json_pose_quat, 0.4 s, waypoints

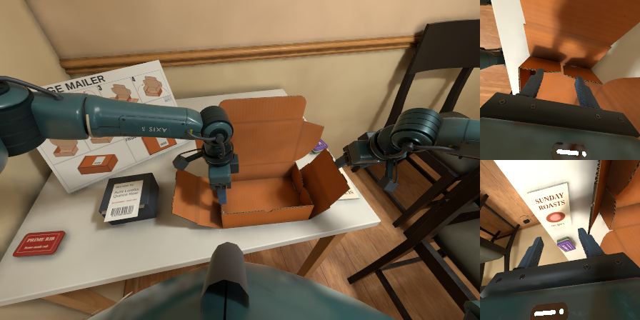R 476 -324 118, 44 2 -90, -5 100 0, 68. L 441 27 79, 1 0 -100, 100 5 1, 61. Base. Head -3 46. Camera 108 -4 527, 70 -4 -71, -5 -100 0
{"right": {"position": [0.476, -0.324, 0.118], "rotation": [0.228, -0.024, 0.973, 0.006], "gripper": 0.068}, "left": {"position": [0.441, 0.027, 0.079], "rotation": [0.005, 0.688, 0.726, 0.003], "gripper": 0.061}, "base": [0.000, 0.000, 0.000], "head": [-0.051, 0.798]}

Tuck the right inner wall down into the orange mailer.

{"right": {"position": [0.470, -0.225, 0.124], "rotation": [0.277, -0.022, 0.961, 0.007], "gripper": 0.069}, "left": {"position": [0.442, 0.028, 0.070], "rotation": [0.004, 0.688, 0.726, 0.003], "gripper": 0.062}}
